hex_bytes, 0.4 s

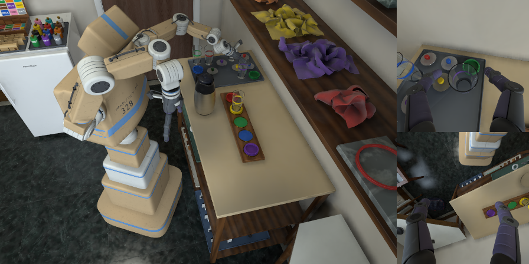R -79 773 680, 0 100 0, 28 0 96, 126, tips 0 -74 146, 0 74 147. L 309 1055 1481, 70 61 37, 47 0 -88, 84, tips 0 50 146, 0 -50 147. Base. Camera 1205, 1 77 64, 100 -2 0

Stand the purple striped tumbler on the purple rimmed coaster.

8008008008008008000008008008008008008006A27FD8F77F38227F055B800800800800800800800800800
